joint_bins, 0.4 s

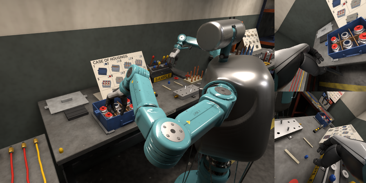R joints 111 87 -92 86 125 -84 -67, 429 -473 1003, 1 1 -100, 39 92 1, 25, tips 15 27 124, 21 67 126, 4 66 125. L joints 108 75 -80 129 72 -80 55, 468 303 1032, 0 0 -100, -100 0 0, 22, tips 15 -28 124, 21 -65 126, 4 -66 126. Torso joints 247. Base. Camera 116 828 1463, 39 -80 -47, -90 -44 0

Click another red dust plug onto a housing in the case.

111 118 127 58 134 93 49 64 128 128 128 128 128 128 128 128 128 128 128 128 128 128 128 128 59 128 128 128 128 128 128 128 128 128 128 128 128 128
